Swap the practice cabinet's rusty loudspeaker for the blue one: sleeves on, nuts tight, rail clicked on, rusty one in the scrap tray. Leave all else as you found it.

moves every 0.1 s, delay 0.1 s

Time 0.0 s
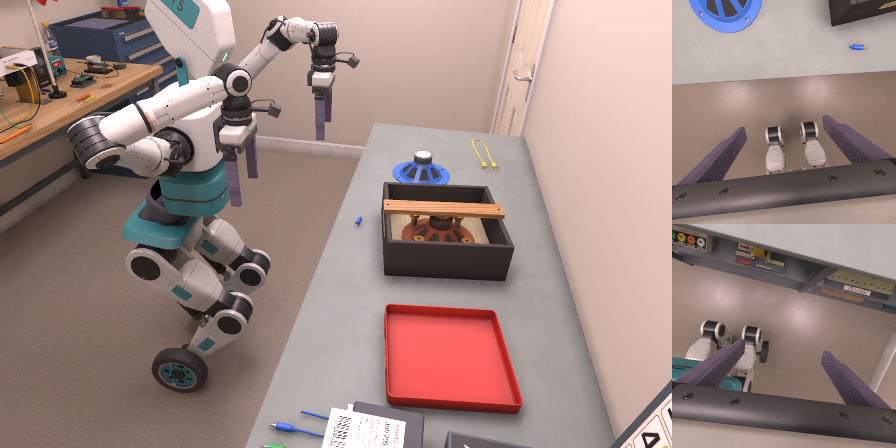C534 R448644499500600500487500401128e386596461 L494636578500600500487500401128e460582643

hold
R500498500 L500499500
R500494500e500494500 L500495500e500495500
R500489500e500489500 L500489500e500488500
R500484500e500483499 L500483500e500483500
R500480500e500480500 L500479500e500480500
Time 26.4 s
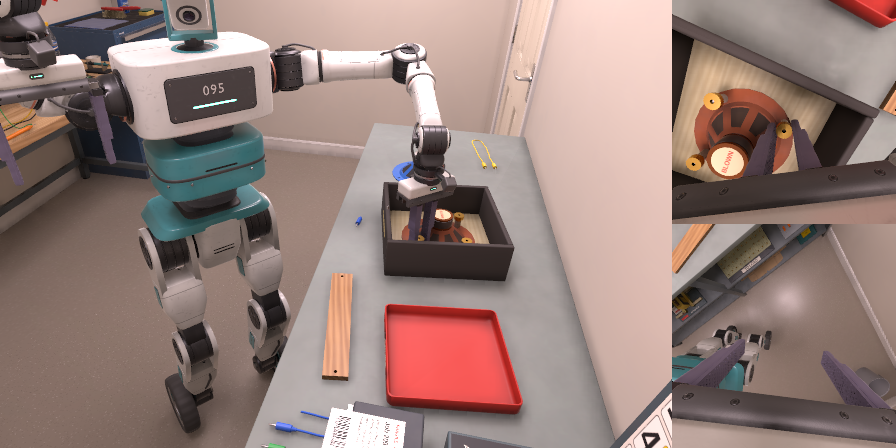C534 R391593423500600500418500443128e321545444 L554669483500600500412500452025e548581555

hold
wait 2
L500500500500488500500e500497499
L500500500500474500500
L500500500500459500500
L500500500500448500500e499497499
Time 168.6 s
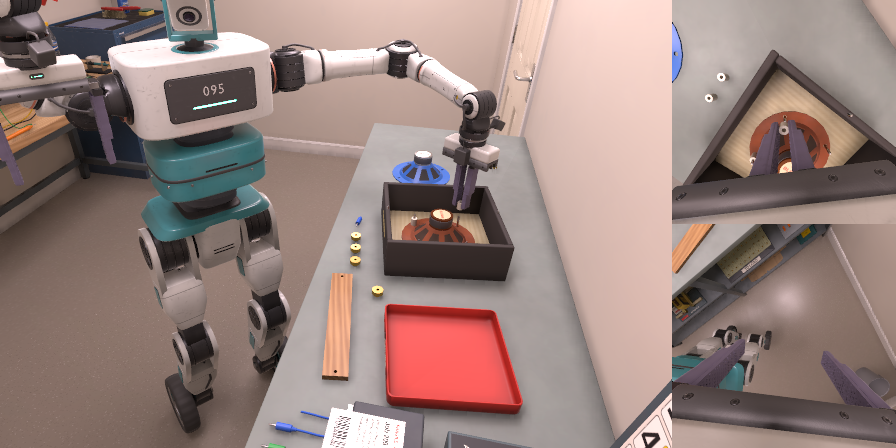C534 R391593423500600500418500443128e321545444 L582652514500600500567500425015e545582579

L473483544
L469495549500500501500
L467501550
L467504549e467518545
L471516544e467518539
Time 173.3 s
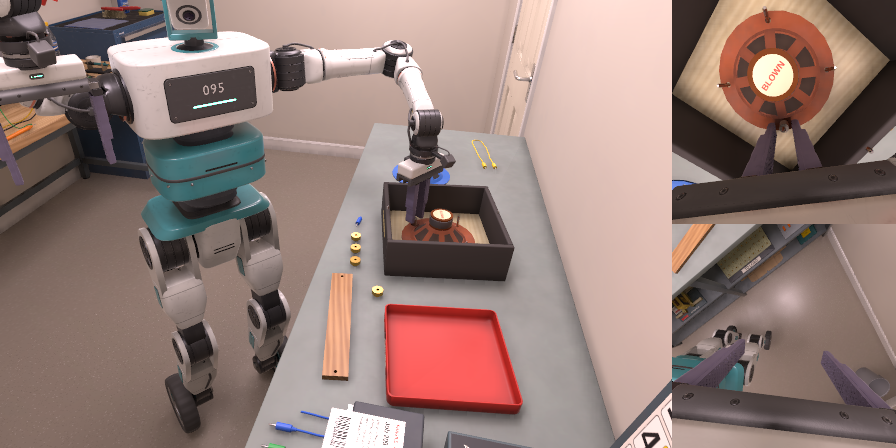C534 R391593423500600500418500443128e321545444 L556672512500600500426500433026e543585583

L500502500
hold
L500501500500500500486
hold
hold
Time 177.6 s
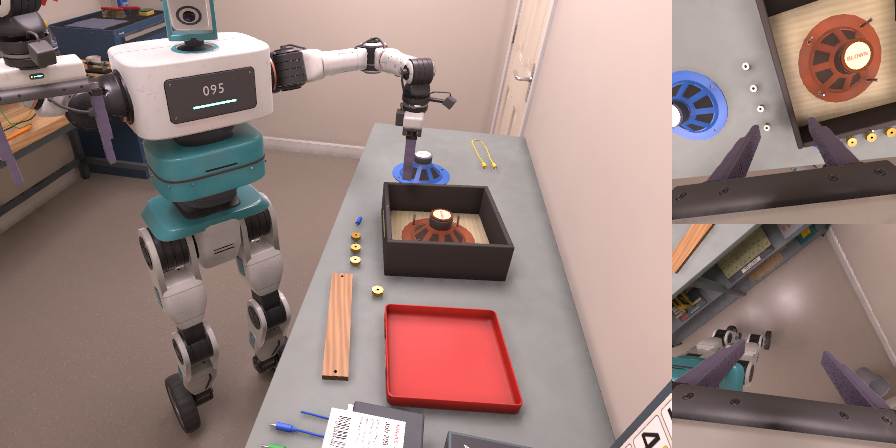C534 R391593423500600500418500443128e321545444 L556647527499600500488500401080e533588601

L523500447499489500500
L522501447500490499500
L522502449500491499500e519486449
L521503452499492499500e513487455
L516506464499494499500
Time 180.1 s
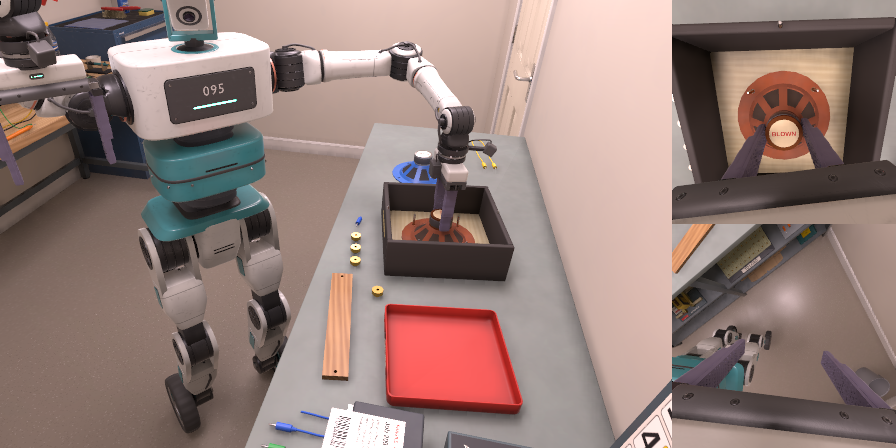C534 R391593423500600500418500443128e321545444 L569663497500600500506500400057e547583567

L500500500500500500490
L500500500500500500490
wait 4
L500490500
L500479500
L500469499
L499463499
L500456499
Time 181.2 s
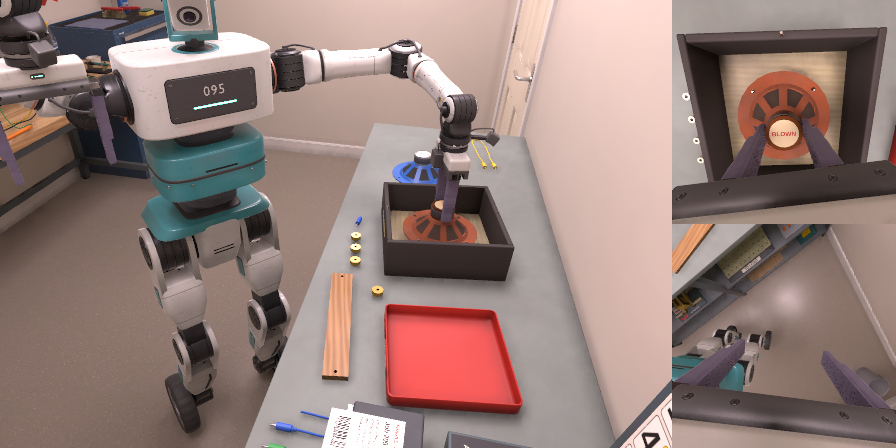C534 R391592423500600500418500443128e321545444 L569653497500600500506500400057e547580568

L500450499e498484501
L500455500
L499466500
L499483500
hold
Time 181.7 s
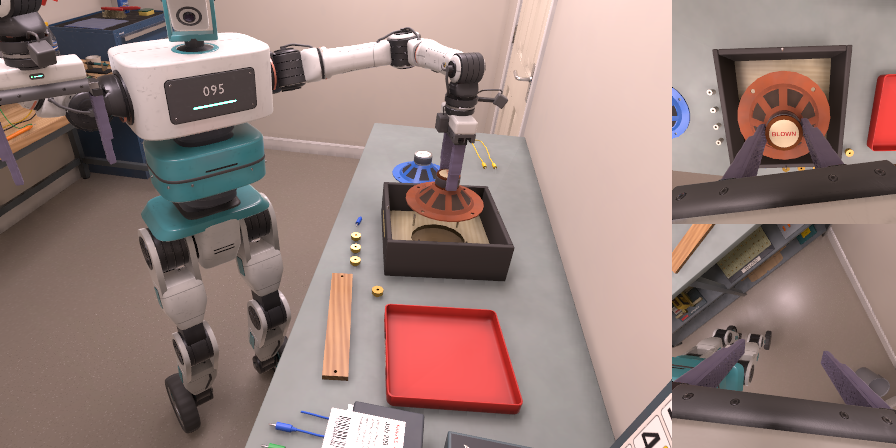C534 R391593423500600500418500443128e321545444 L569634497500600500506500400057e547575568

L500498500
hold
B500500499
B501500493
B504500480
B507500466
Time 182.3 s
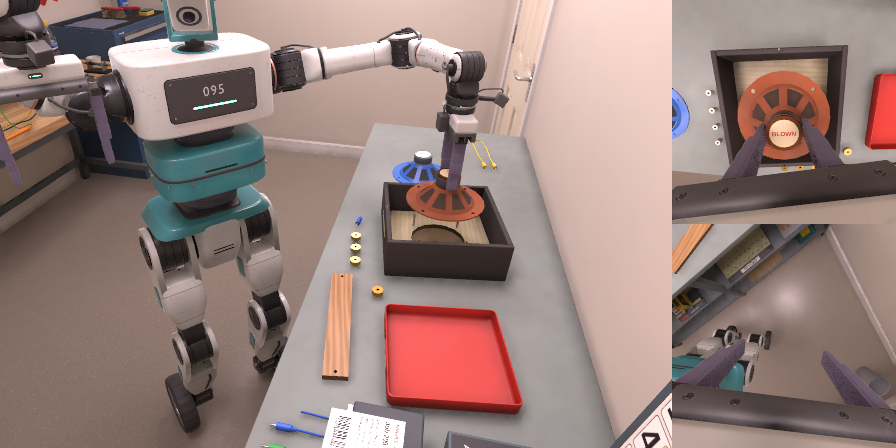C534 R388592424500600500417500445128e319545446 L569634492500600500504500400057e548575564

L499497497 B509500453
R498501500 B510499443
B512499435
R498500500 L499498500 B513499430
L499498499 B514499427
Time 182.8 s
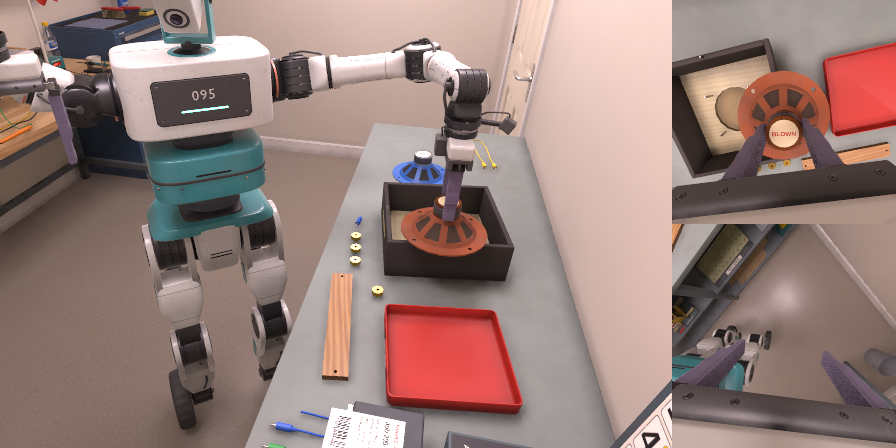C534 R368593427500600500407500464128e305546464 L559634453500600500481500402057e555575528

B514499428
B513499431
B511499438
B510500447
L501497502 B508500459
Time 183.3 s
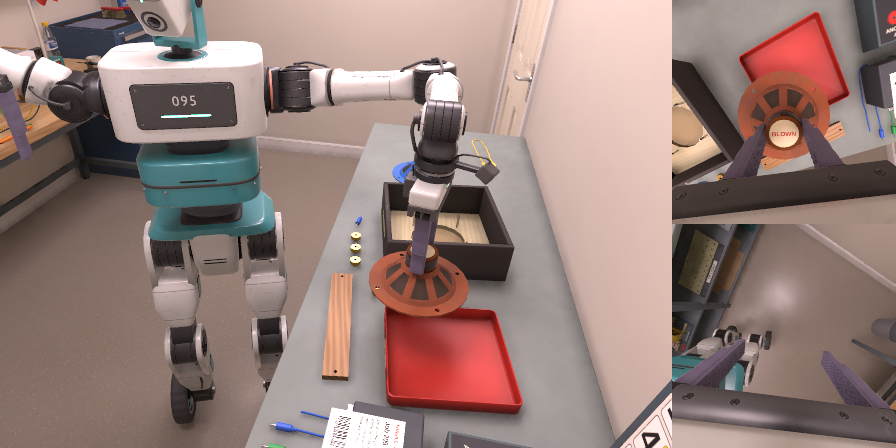C534 R347593435500600500401500489128e295546486 L538634414500600500458500409057e553575487

B505500471
B502500485
R501500501 L500497502
hold
hold
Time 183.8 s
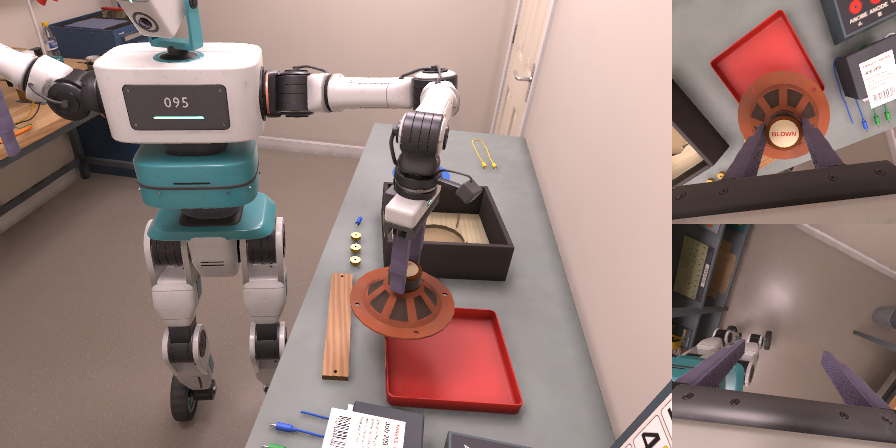C534 R343593438500600500400500494128e294546492 L533634407500600500453500412057e551575479

R499500500
hold
hold
hold
L513498497
L529498494
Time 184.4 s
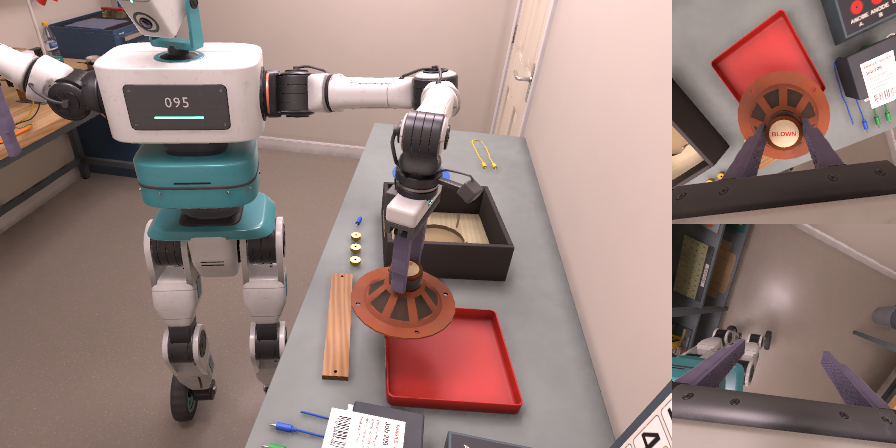C534 R343593438500600500400500494128e294546492 L535634406500600500453500412057e551575479

L544502491
L551510489
L545525490
L533538493
L518538496
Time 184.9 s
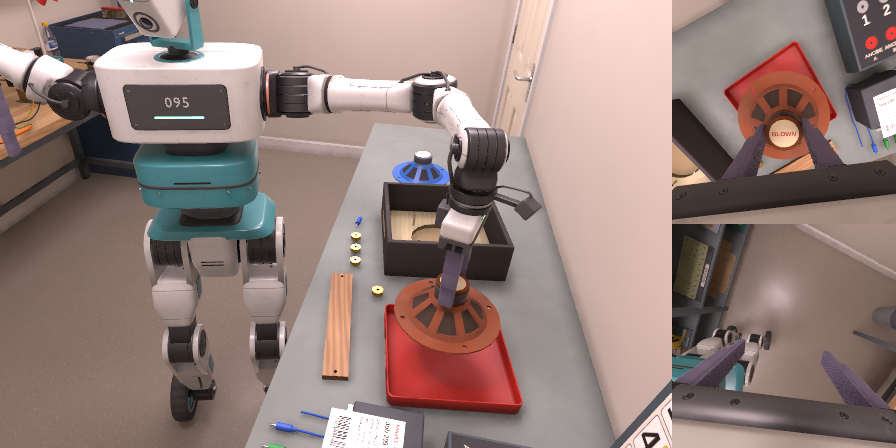C534 R343593438500600500400500494128e294546492 L557642402499600500453500412057e550579476

L506528498
L499514499
hold
L499497501
hold
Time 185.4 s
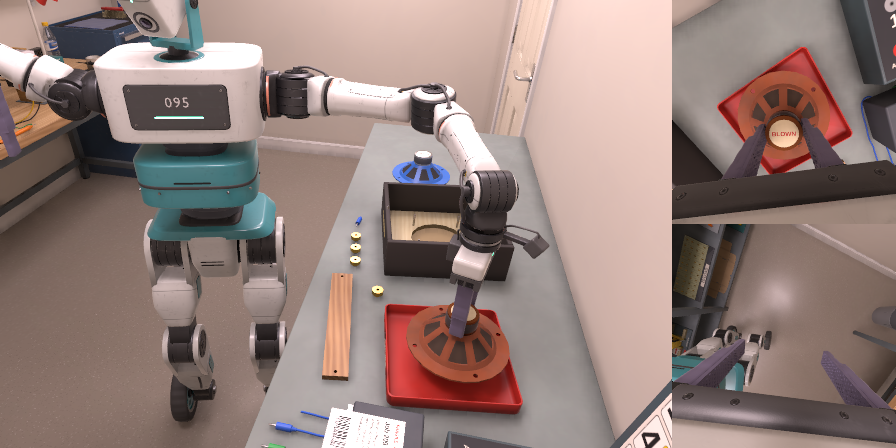C534 R343593438500600500400500494128e294546492 L560654401500600500453500412057e550582475

hold
hold
L499497500
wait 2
L493507501
L488517502
L492521502e500503499
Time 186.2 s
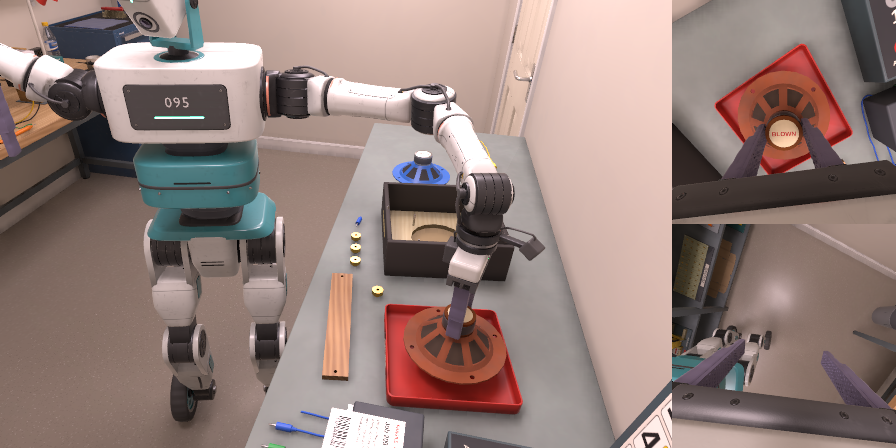C534 R343593438500600500400500494128e294546492 L557658401500600500453500412057e551583476

L497520501
L499514500
L500508500
L500502500
L500501500500500500523
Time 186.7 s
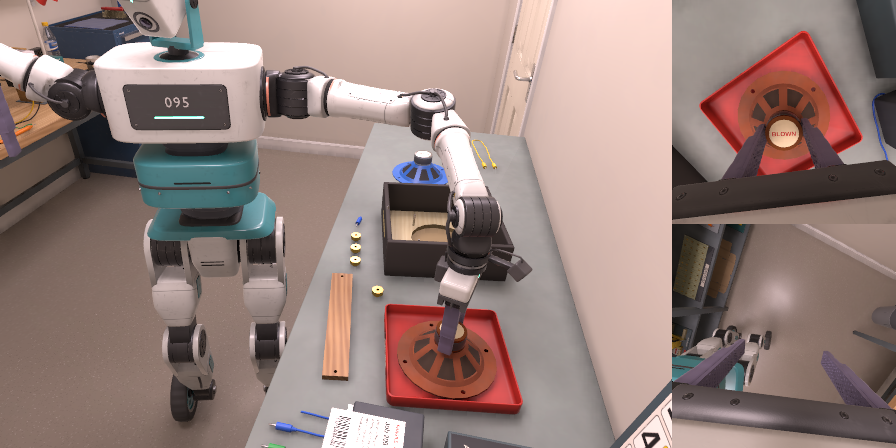C534 R343593438500600500400500494128e294546492 L556666401500600500453500412057e550584475

L500500500
hold
L500499501
hold
hold
hold
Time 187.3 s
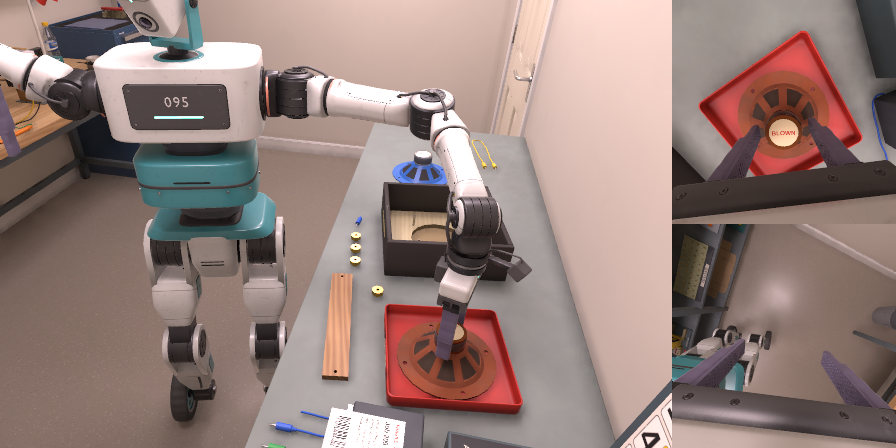C534 R343593438500600500400500494128e294546492 L556666401500600500453500412080e550584475

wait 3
L501501500
hold
L500501500
hold
hold
L500490500
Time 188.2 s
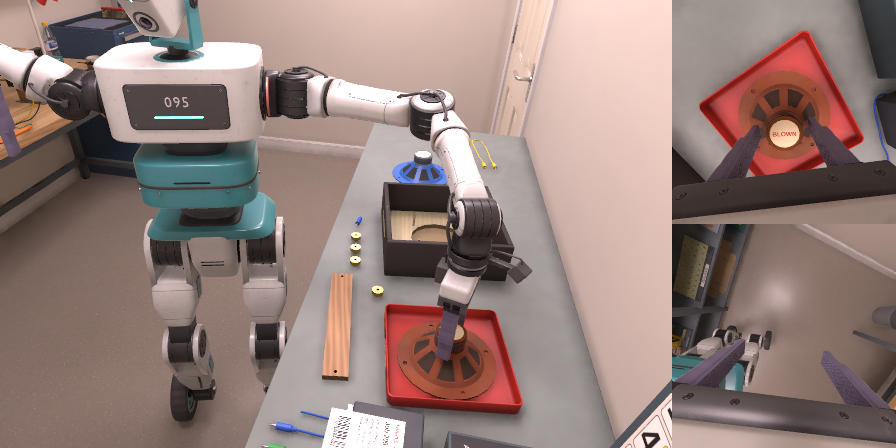C534 R343593438500600500400500494128e294546492 L557666401500600500453500412080e550585475

L500478500
L500468500
L500464500
L500468500
L500477500
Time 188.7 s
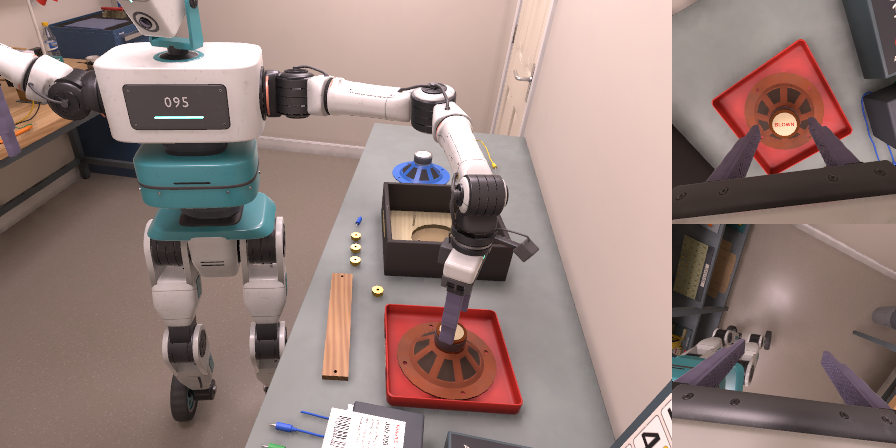C534 R343593438500600500400500494128e294545492 L557652401500600499453499412080e551580476

L500489500
L499497500
hold
hold
L500500500 B500500501
B499500507
